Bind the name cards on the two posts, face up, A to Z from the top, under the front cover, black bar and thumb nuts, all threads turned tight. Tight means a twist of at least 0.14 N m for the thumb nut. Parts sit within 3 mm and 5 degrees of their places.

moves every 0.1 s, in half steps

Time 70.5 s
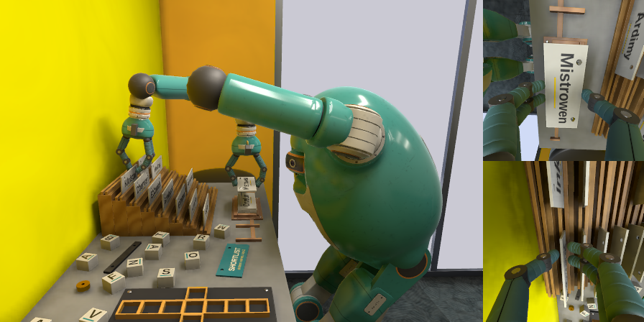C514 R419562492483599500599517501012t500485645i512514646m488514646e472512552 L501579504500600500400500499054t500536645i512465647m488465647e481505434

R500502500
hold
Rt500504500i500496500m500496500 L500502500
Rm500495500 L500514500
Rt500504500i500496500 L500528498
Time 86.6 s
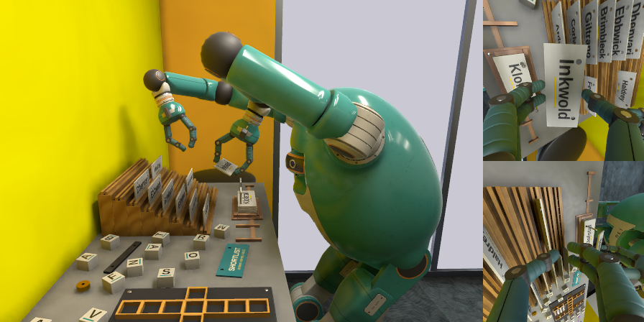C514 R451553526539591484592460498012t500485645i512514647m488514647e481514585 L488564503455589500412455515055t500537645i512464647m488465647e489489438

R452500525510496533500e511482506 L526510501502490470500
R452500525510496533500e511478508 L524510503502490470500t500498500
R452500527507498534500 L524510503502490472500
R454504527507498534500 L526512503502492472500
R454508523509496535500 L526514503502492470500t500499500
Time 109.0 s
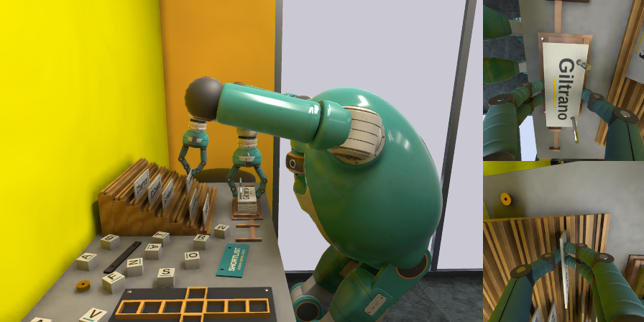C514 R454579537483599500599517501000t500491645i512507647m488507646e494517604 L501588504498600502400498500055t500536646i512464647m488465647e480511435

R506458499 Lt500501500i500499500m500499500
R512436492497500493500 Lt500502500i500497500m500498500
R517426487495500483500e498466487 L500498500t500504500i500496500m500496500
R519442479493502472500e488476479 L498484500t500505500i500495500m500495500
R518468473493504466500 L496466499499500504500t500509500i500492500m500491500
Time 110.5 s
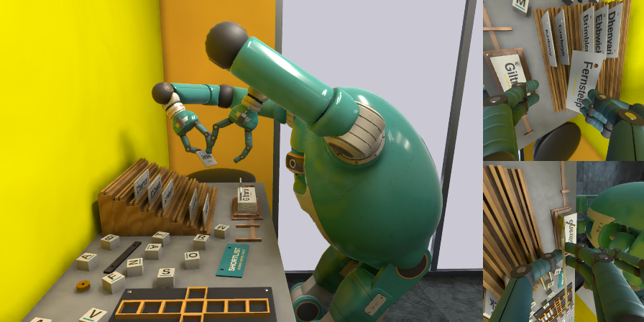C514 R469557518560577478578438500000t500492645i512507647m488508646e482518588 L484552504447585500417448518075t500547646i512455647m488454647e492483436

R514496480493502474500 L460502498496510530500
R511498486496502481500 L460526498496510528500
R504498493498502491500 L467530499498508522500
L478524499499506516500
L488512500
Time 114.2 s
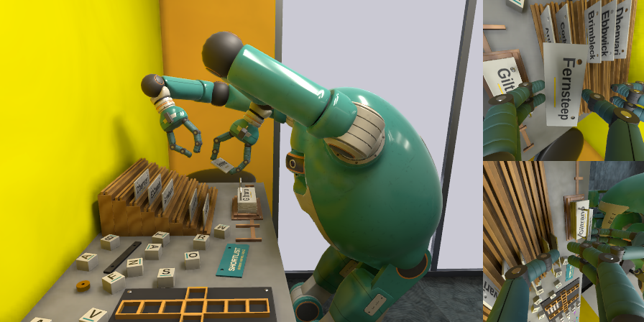C514 R459554509550584481586449498011t500485645i512514647m488513646e477515577 L485563503444583499418445519055t500536645i512464647m488465647e489488440

R464504464509496535500e494478468 L526510503504490470500t500499500
R464506464508498532500e494478468 L526512501504490470500
R464506464507498534500 L526512501502490470500i500501500
R464508464509498535500 L526512503502492470500
R464506464510498533500 L526510503504492470500t500498500
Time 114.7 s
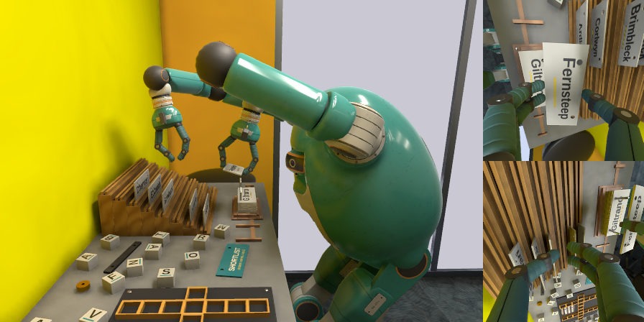C514 R448556499521597490598479498011t500485645i512514647m488513646e475510568 L492566503470595498405471510055t500536645i512465646m488465647e486493437

R466508466508496532500 L526512501504490470500
R466514468507496534500 L526514501504490470500
R470522477507498534500 L526520503504490472500
R477528485508498530500 L524526503503492476500
R483526492507498524500 L516530501501496484500m500501500
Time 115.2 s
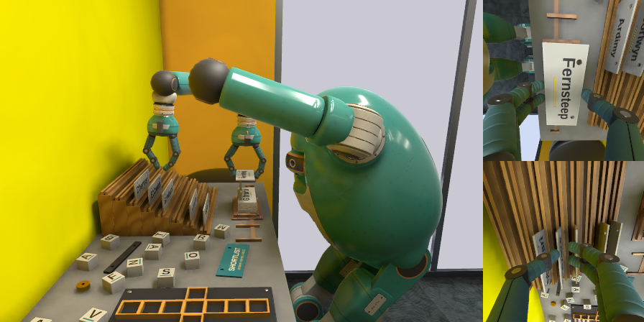C514 R439561492491600498600509500011t500485645i512514647m488513646e474508561 L500571504497600500400497500055t500536646i512464646m488464647e483502434

R488520498505498517500e501494496 L510530500500498492500i500502501
R494510499 L504518499e500502502
R500502500500500502500 Le502494500
Lt500499500i500502500
hold
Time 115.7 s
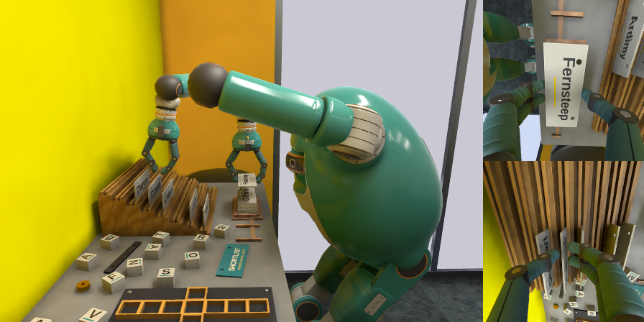C514 R437563491483598500598517501011t500485645i512514647m488513646e475507561 L501575504500600500400500500054t500536646i512465647m488464647e482504434

Li500502499
hold
hold
Lt500499499
hold
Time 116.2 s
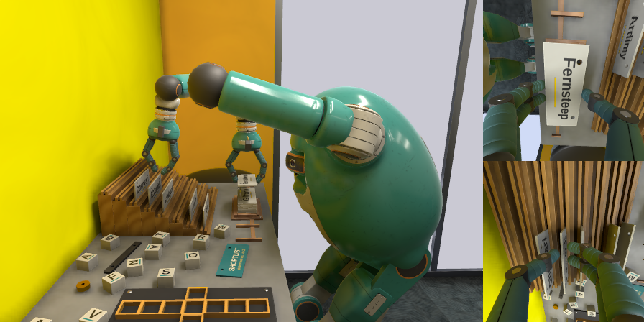C514 R437564491483599500599517501011t500485645i512514647m488513646e475507561 L501575504500600500400500500055t500536645i512465647m488465647e482504434

R498506502 L500502502
R498514502 L498506502
R496522501 L498510500500498500500
R494526499 L500510500
R496524499 L502512500
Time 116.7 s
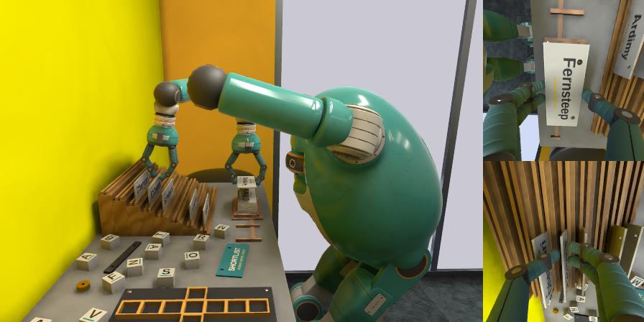C514 R436569492483599500599517501011t500485645i512514647m488513646e474509561 L501577504500600500400500499055t500536645i512465647m488465647e482505434

R498518500 L500512500t500498501
R498510500 L500508500
hold
hold
Rt500502500i500497499m500498500 L500516500504502501500
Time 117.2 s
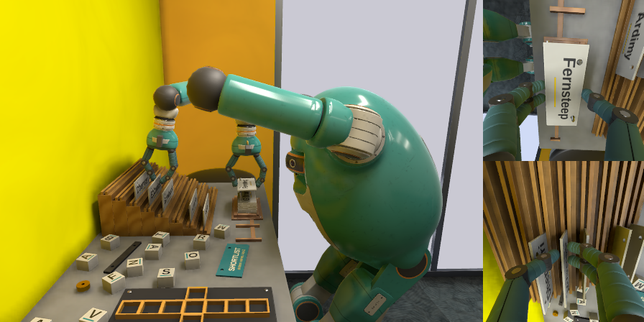C514 R436570492483599500599517501011t500485645i512514647m488513646e474511561 L501579504500600500400500499054t500536646i512465647m488465647e481506434

Rt500505500i500494499m500496500 L500532500506502501500
Ri500495500m500496500 L500534498506500499500
Rt500505500i500496500m500495500 L500530498
Rt500505500i500495500m500495500 L500518500502500500500t500499499
Rt500499500i500499500m500498500
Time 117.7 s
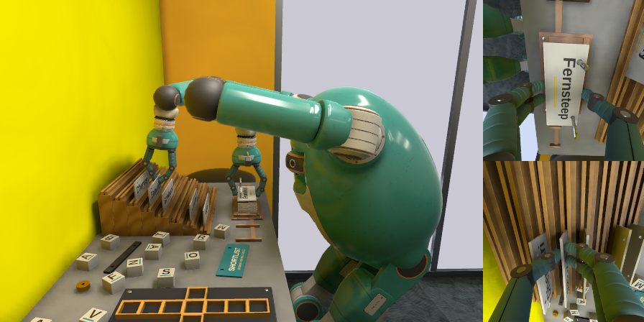C514 R436570492483599500599517501001t500490646i512508647m488509647e474511561 L501586504500600504400500499055t500536646i512465647m488465647e480511433

Rt500504497i500496498m500497498 L500500500i500501500
Rt500510495i500493497m500494497
R500498500t500514494i500491496m500492496 Lt500503500i500496500m500496500
R502480500i500491496 Lt500511500i500488500m500489500
R506456501i500490496 Lt500512500i500488500
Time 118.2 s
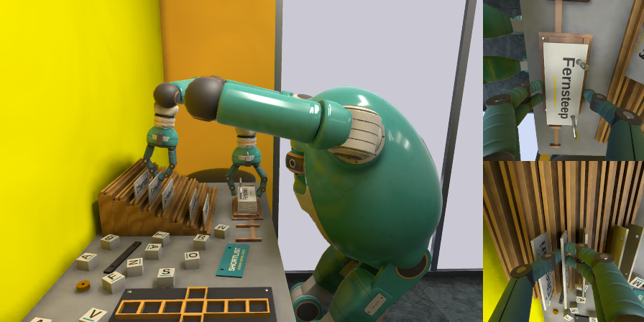C514 R436569492483599500599517501000t500492645i512508647m488508646e474510561 L501587504500600504400500499062t500540645i512461647m488461647e480511433

R517436508497502493500 Lt500508500i500492500
R528428514495502483500t500511495m500491496 L500498500t500502500i500498500
R536450524493502474500 L500486500
R541480529492502468500e507498528 L498470500500500502500
R540498533491504463500 L490452500498504510500
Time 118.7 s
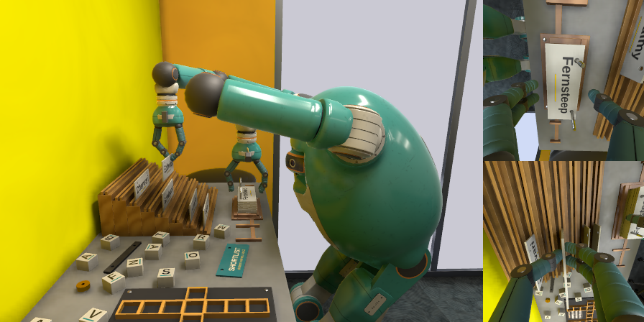C514 R445555496501600495600499499000t500492645i512508647m488508646e476506566 L501583504499600504400499499076t500547645i512454647m488454647e480509433

R538500532491504463500 L482440500496506520500
R538504532491502463500 L475440501497508526500
R539502530491502463500 L473444501496508528500
R539504530491504463500 L474446499494508527500
R539502530491504463500 L474448499494508527500
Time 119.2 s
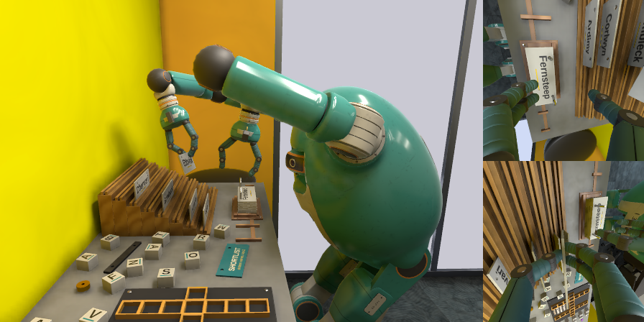C514 R456555505534593486594465498000t500492645i512508647m488508646e477512575 L494567504477597501403477507076t500547645i512454647m488454647e485495434

R541504531491502463500e508524532 L471446500496510530500
R539504530491502465500e510520533 L471448500496510528500
R540504533491504463500e510524533 L472450498496508528500e526458503
R539502530491504465500 L471456500496508530500
R530502523493502472500 L469472500494508529500
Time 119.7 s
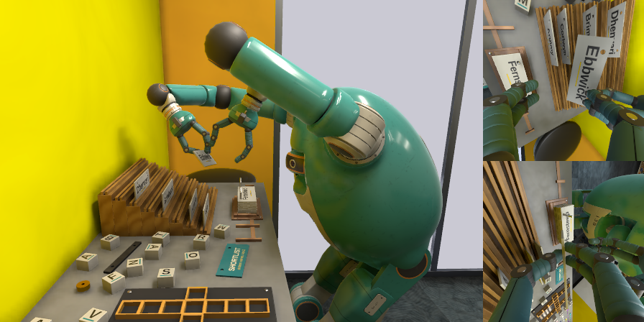C514 R468556513562575477577436500000t500492645i512508647m488508646e479519584 L486553504451587501414451516076t500547645i512454647m488454647e491484435

R521502517496500481500 L465492499494508527500
R511502508 L464514499496510528500
R504500503498500498500 L464530499497508526500
R500500500 L472528498496506520500
L482520500498504512500
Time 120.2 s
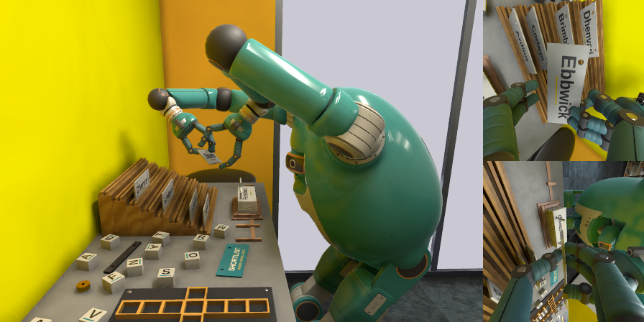C514 R471556516569568475571429501000t500492645i512508647m488508646e480521586 L476556503431572501430433525076t500547645i512454647m488454647e491484439

L492510500499502506500
hold
hold
hold
hold
L500500500499502506500t500491500i500508500m500508500
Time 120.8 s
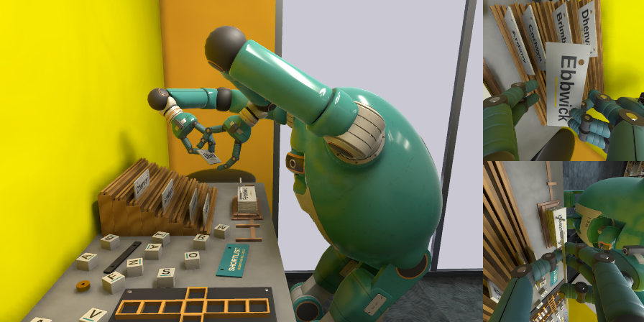C514 R471556516568568475571429501000t500492645i512508647m488508646e480521586 L475557504430571501431432525076t500547645i512454647m488454647e491485440

Rt500510495i500489495 L500498500498502510500t500498500i500501500m500501500
Lt500494500i500504500m500505500
L500500500500500502500t500495500i500505500m500505500
Li500505500m500505500
Lt500496500i500505500m500505500
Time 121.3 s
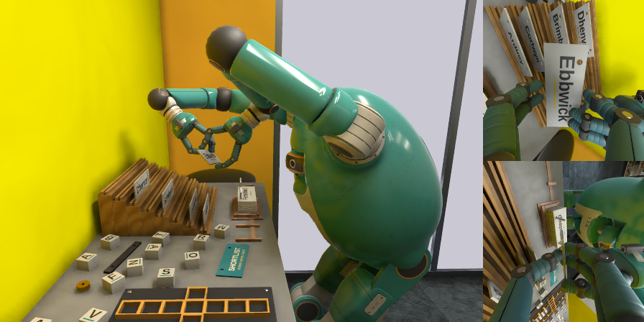C514 R471556515568568475571429501000t500492645i512508647m488508646e480521586 L475557503427568501435429527060t500538645i512461647m488462647e491485442

Li500502500m500502500
Lt500492499i500506499m500506499
Lt500497500i500502500m500502500
Lt500501500
Li500501500
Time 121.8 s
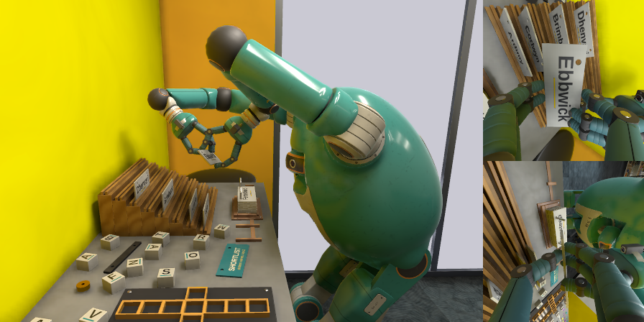C514 R471556515568568475571429501000t500492645i512508646m488508646e480521586 L475557503427568501435429527055t500536645i512464647m488464647e491485442

hold
Rt500508496i500492496m500493497
Rt500503499i500497499m500498499
Rt500499500i500501500m500501500 Lt500499500
Rt500498500i500502500m500502500
Rt500497500i500503500m500503500
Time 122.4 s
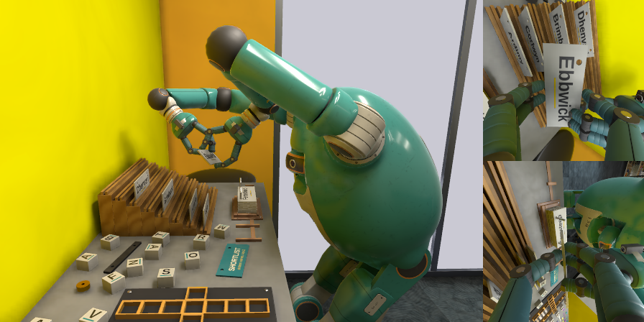C514 R471556516568568475571429501002t500490645i512509647m488510646e480521586 L475557503427568501435429527055t500537645i512464647m488465647e491485442

Rt500496500i500504500m500504500
Ri500504500m500503500
hold
R498498500t500498500 L502502498
R487490502 L511510496i500501500
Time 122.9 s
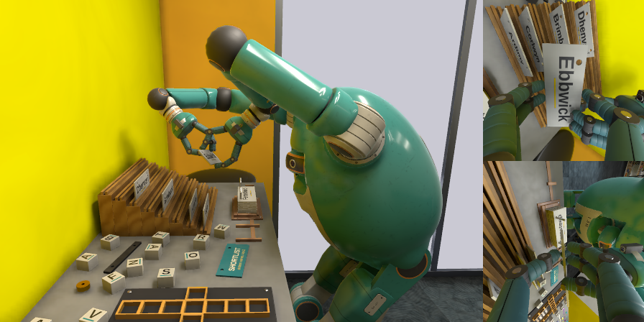C514 R471556516568568475571429501011t500486645i512514647m488513646e480521586 L476557503427568501435429526055t500537645i512464647m488465647e491485442

R473482501501500504500 L520518492501498496500t500499500
R460484488505498517500 L528520493501496486500
R450490473508498528500e486472460 L533518499503494476500e495506495
R450496465510498533500e486468456 L531516500504490470500i500502500e494506489
R452498466510496533500e488472457 L528512502504490468500
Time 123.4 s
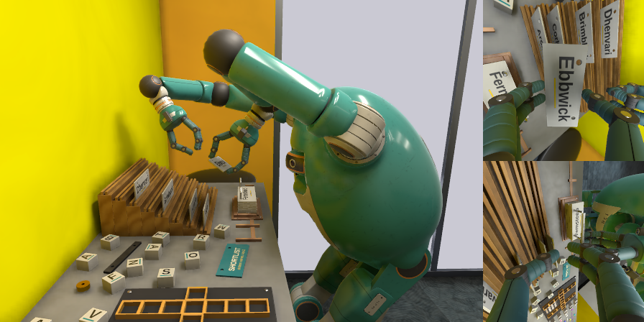C514 R458553510553583480584446499012t500485645i512514647m488513646e477516577 L484563502441581499421442521055t500537645i512465647m488465647e490486441

R452500466509496535500e490478459 L526512503503492468500
R452500464507498534500e493480464 L526510503502492470500
R454500464507498534500e493476464 L526510503504490470500t500498500
R452500466509498535500e494478460 L526512503504490470500
R452500466510496533500e498478461 L524512501502490470500
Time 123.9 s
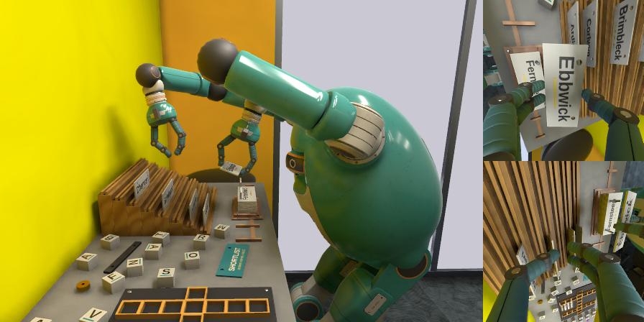C514 R446553502527595488596472498012t500485645i512514647m488513646e475510566 L491566503464593498407464513055t500536646i512465647m488465647e487492437

R452502464508496532500 L526512503502492470500
R454502466507498534500 L526512503504492470500
R455506468509498535500 L524512501504490470500
R461516474507498534500 L524518501504490472500i500502499
R467526481508498532500 L524526501503492474500
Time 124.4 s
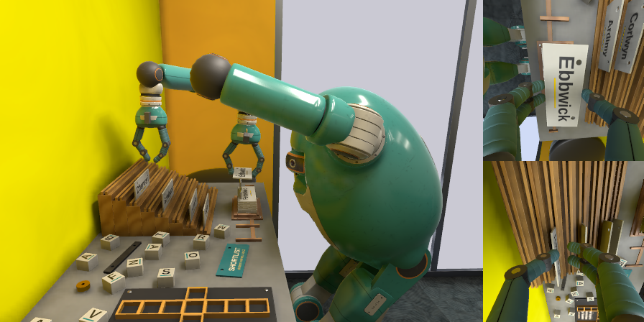C514 R431556492493600497600507500012t500485645i512514647m488513646e474506557 L499570504494600500400494503054t500536646i512465646m488465647e483499434

R477528491507498524500 L518530502501496484500
R486522497505498517500 L510530502500498492500
R494512501 L504520501500500498500
R498504500
hold
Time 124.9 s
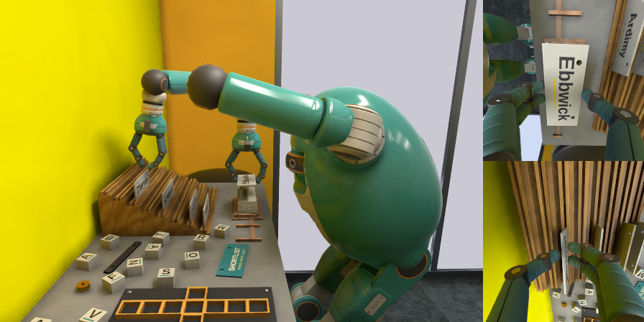C514 R428560491483599500599517501012t500485645i512514647m488513646e474507557 L501576504500600500400500502054t500536646i512465646m488465647e482505434

Li500502500
hold
hold
R500506500 L500502500502498500500i500502501
R498514500 L500506500504498499500
R496524499 L500510500
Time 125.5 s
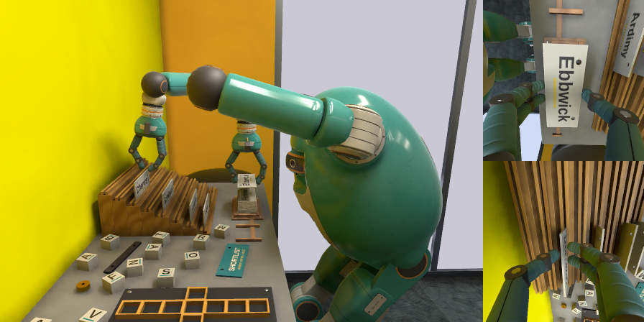C514 R428562491483599500599517501012t500485645i512514647m488513646e474508557 L501576504500600502400500501055t500536646i512465647m488465647e481505433

R496528499 L500512500
R496522501 L500512500
R496516501 L500512500i500502499
R498508500
L500502500
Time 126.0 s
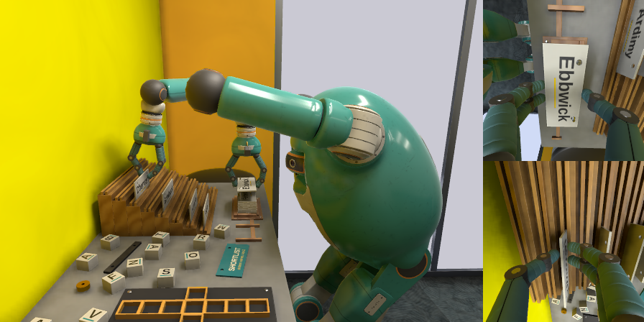C514 R427567491483599500599517501012t500485645i512514647m488513646e473511556 L501579504500600502400500501054t500536646i512465647m488465647e481507433

hold
hold
Rt500504500i500495500m500495500 L500514500498500502500
L500526500
Rt500504500i500495500 L500530500498498502500
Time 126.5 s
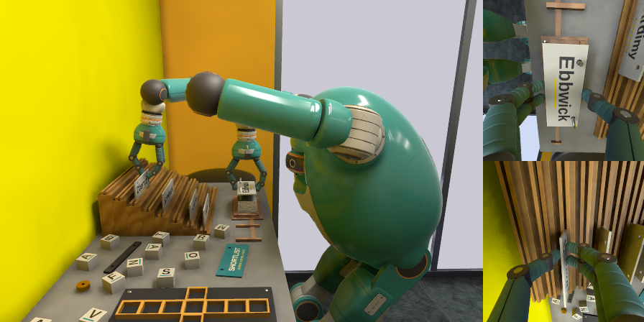C514 R427566491483599500599517501006t500488645i512511647m488510647e473511556 L501582504500600501400500501054t500536646i512465647m488465647e481508434

Rt500504500i500494500m500495500 L500526500
Rt500504500i500494500m500495500 L500516500
Rt500501500i500499499m500499500
Rt500505497i500496497m500497498
Rt500510495i500493496m500494496
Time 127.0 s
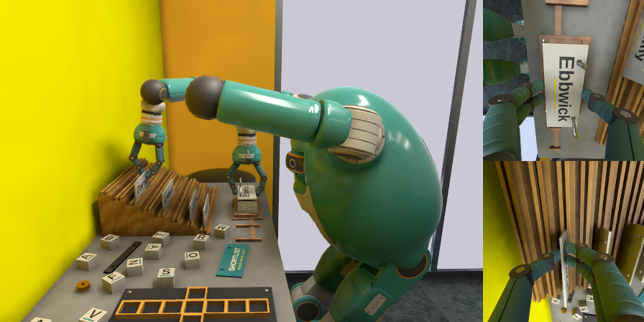C514 R427566491483599500599517501001t500490645i512508647m488508647e473511556 L501586504499600500400499500054t500536646i512465647m488465647e480510435

R500498500t500513494i500490496m500491496 Lt500503500i500497500m500496500
R502480500t500512495e504484501 Lt500512500i500488500m500489500
R506458501i500490496m500491496e508474502 Lt500513500i500487500m500490500
R519438508497500493500e511466508 Lt500508500i500492500
R534432515495502485500 L500498500t500502500
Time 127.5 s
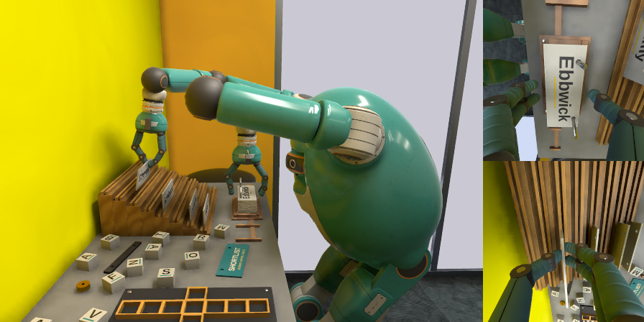C514 R430556492487599498599513501000t500492645i512507647m488508646e474506557 L501586504499600500400499500077t500548646i512454647m488455647e480510435

R542450523493502476500 L500484500
R549486528493502466500 L498472500500502502500
R551502531491502463500 L490454500498504510500
R551506531491504463500 L482440500498506518500
R552508533491504463500 L477440501497508524500
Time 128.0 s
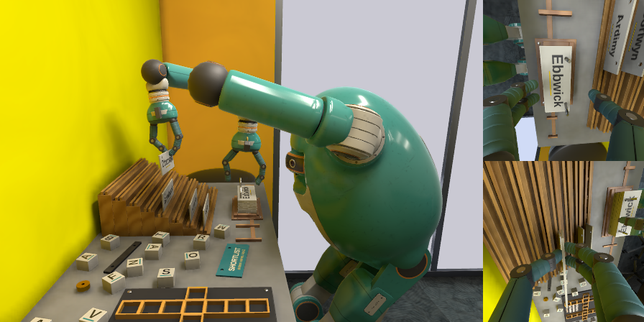C514 R443553499514599491599486498000t500492645i512507647m488508646e476507566 L499576504492600500400492503077t500548646i512454647m488454647e482503435

R553508531491502463500 L474446499496508528500
R551508531491502463500e505520536 L471448500496510528500e523446507
R548508532491504463500e507518536 L471448500496510528500
R550508533491504463500 L474448499496508528500
R551508531491502463500 L473450501496508528500
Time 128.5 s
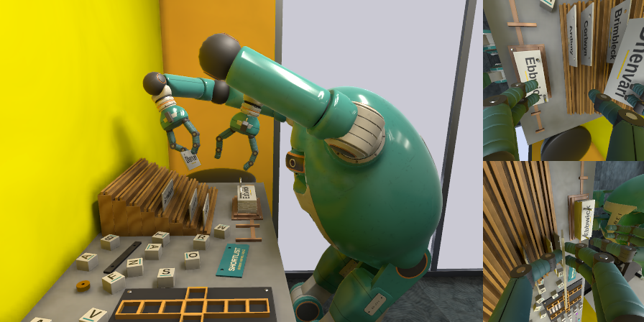C514 R458554508546587482588453498000t500492645i512507647m488508646e477513577 L491561504466594498407466512077t500548646i512454647m488454647e488489436

R551510531491502463500 L471452500496510528500
R549508530491504465500 L471456500496510528500
R540506525492502472500 L467474499496508530500
R529504516494502480500 L465494499496508530500
R514504509498500489500 L464514499497510526500
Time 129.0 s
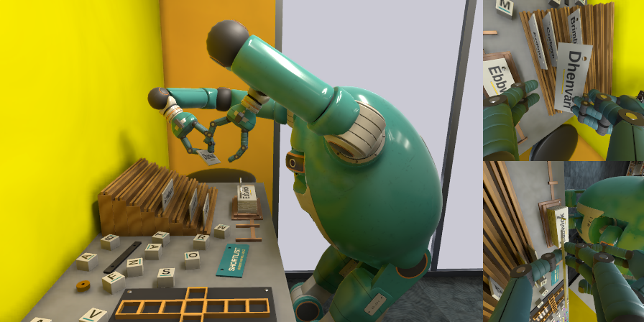C514 R471556515568569475571430501000t500492645i512507647m488508646e480521586 L481552504439580499422441522077t500548646i512454647m488454647e492482437

L465528499497510524500
L474528499498506520500
L482520498499504514500
hold
L498504500
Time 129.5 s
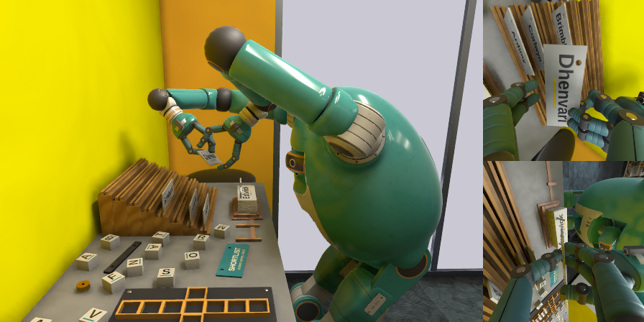C514 R471556516569568475571429501000t500492645i512507647m488508646e480521586 L475557503430571501432432526077t500548646i512454647m488454647e491485440

hold
hold
hold
L500502500501500506500t500491500i500508500m500508500
L500504502504500511500t500498500i500501500m500501500
Lt500494500i500504500m500505500
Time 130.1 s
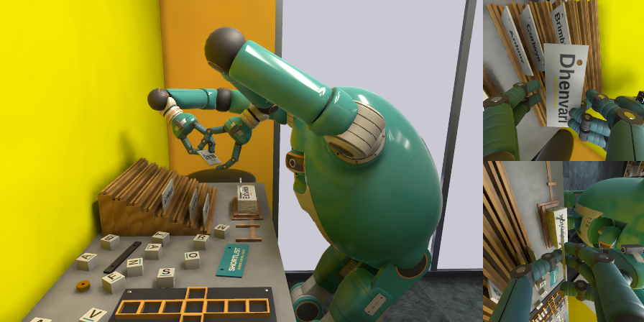C514 R471556515569568475571429501000t500492645i512507647m488508646e480521586 L475557503428569502434430525069t500544646i512457647m488458647e491485441

Lt500496500i500505500m500505500
Li500505500m500505500
Lt500495500i500505500m500505500
Lt500499500i500501500m500501500
Lt500493499i500505499m500505499
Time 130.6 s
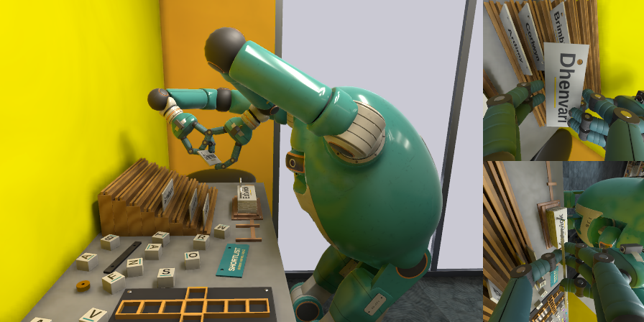C514 R471556515569568475571429501000t500492645i512507647m488508646e480521586 L475558504426568502435428524058t500538646i512462647m488463647e491485442

Lt500498500i500503500m500502500
Lt500495499i500504499m500504499
Lt500501500i500501500m500501500
hold
Rt500508497i500492497m500493497
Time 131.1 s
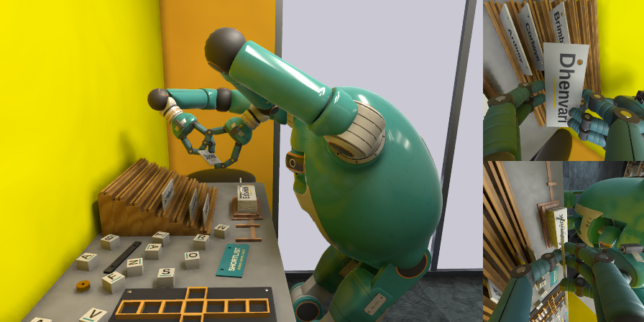C514 R471556516569568475571429501000t500491645i512507647m488508646e480521586 L475558504426568502435428524055t500537646i512465646m488465646e491485442

Rt500503499i500497499m500497499
Rt500499500i500501500m500501500 Lt500499500
Rt500498500i500502500m500502500
Rt500497500i500503500m500503500
Rt500496500i500504500m500504500
Ri500504500
Rm500503500 Lt500499500
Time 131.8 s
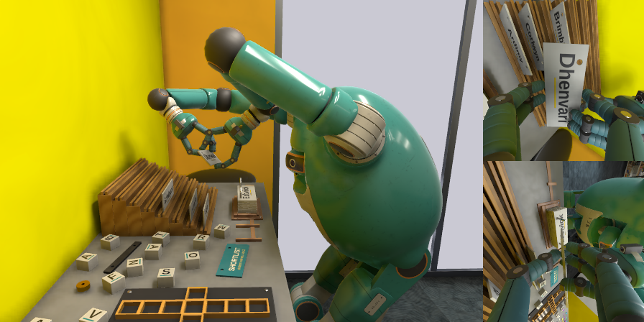C514 R471556515569568475571429501009t500486645i512513647m488513647e480521586 L475558504426568502435428524055t500537646i512465646m488465646e491485442

Rt500499500
Rt500499500
L502502498m500500501
L511510496t500498500
R498498500 L522520494499498496500
R488488498502500502500e497486493 L530522494501496486500m500501500e499504504
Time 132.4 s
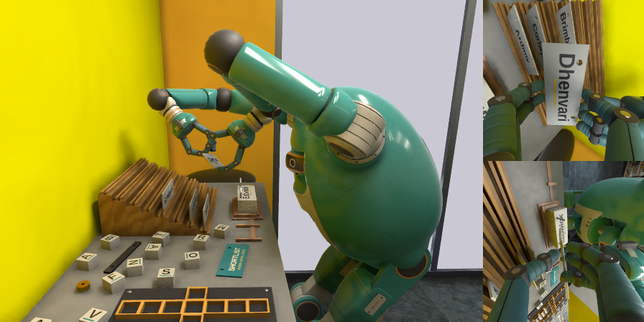C514 R471556515568569475571430501012t500485645i512513647m488514647e480521586 L478561503428570502432430524055t500536646i512464646m488464647e490486443

R479482494502500509500 L533518499503492476500m500501499
R484490476504498519500 L531512500504490472500
R493504456508498530500 L526510501502492470500
R497512444509496535500 L526510501503492468500
R500514443511496535500e492472468 L526510501503490468500i500501501
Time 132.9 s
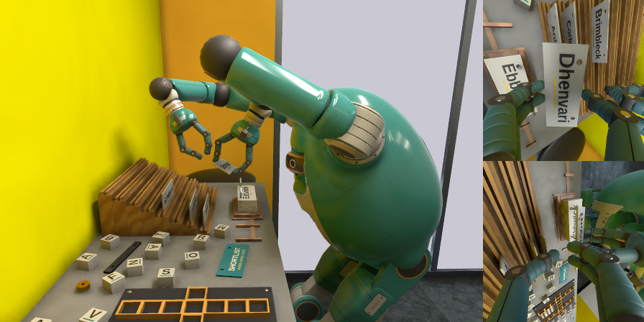C514 R467556506551584482585448499012t500485645i512514647m488514647e478516580 L487564503450587499414451516055t500536646i512464646m488464647e488489440

R501514447509498537500e494472470 L526510503502490470500
R500514449509498537500e492472468 L526512503504490470500
R501520455509496535500 L526510503504492470500i500502500m500501500
R500528461509496535500 L524510501503492468500
R497538473509496535500 L524512501503490468500t500499499i500502499
